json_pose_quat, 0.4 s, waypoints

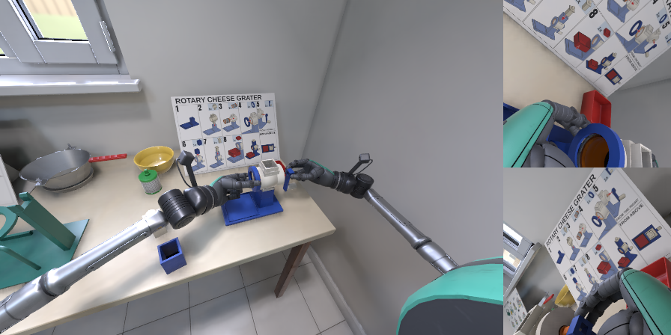R 505 -310 123, 0 100 0, 100 0 1, 16, tips 16 28 125, 23 60 126, 7 59 125, -10 42 56, -22 42 51. L 500 -174 127, -5 -100 -5, -86 2 52, 68, tips 14 -10 125, 24 -94 127, 6 -92 125, -10 -43 56, -22 -42 51. Base. Camera 158 -31 471, 72 -30 -62, -34 -94 6
{"right": {"position": [0.505, -0.310, 0.123], "rotation": [0.496, -0.499, -0.503, -0.503], "gripper": 0.016, "thumb": [0.016, 0.028, 0.125], "index": [0.023, 0.060, 0.126], "middle": [0.007, 0.059, 0.125], "ring": [-0.010, 0.042, 0.056], "little": [-0.022, 0.042, 0.051]}, "left": {"position": [0.500, -0.174, 0.127], "rotation": [0.609, 0.621, -0.374, 0.323], "gripper": 0.068, "thumb": [0.014, -0.010, 0.125], "index": [0.024, -0.094, 0.127], "middle": [0.006, -0.092, 0.125], "ring": [-0.010, -0.043, 0.056], "little": [-0.022, -0.042, 0.051]}, "base": [0.000, 0.000, 0.000]}

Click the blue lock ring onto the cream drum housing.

{"right": {"position": [0.504, -0.310, 0.123], "gripper": 0.002, "thumb": [0.018, 0.052, 0.117], "index": [0.022, 0.049, 0.122], "middle": [0.005, 0.049, 0.120], "ring": [-0.010, 0.043, 0.056], "little": [-0.021, 0.041, 0.051]}, "left": {"position": [0.499, -0.191, 0.127], "rotation": [0.609, 0.621, -0.374, 0.322], "gripper": 0.054, "thumb": [0.019, -0.060, 0.109], "index": [0.021, -0.072, 0.128], "middle": [0.005, -0.061, 0.118], "ring": [-0.010, -0.041, 0.057], "little": [-0.021, -0.042, 0.051]}}
